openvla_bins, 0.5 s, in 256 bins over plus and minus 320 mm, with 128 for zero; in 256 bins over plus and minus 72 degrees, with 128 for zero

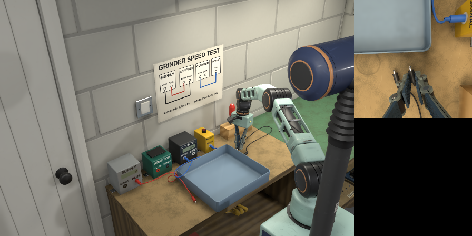R 324 140 1769, 0 90 43, -76 -28 59, 12. Base. Camera 1045, -5 -87 -49

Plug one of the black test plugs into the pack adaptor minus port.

97 109 91 131 176 154 0 128 128 128
